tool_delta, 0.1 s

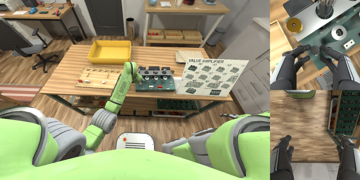R 599 607 92, 0 100 0, 1 0 100, 126, tips 18 -74 147, 18 74 147, -18 74 147, -18 -74 147. L 27 616 453, 22 92 32, 82 0 -57, 25, tips 19 22 147, 18 -19 146, -18 -22 147, -18 22 147. Base. Camera 1475, 0 86 52, 100 0 0

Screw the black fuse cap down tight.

R500500500i500500500m500500500r500500500 L494502497502497491503t500500500i500497501m500500500r500499500 B500500500
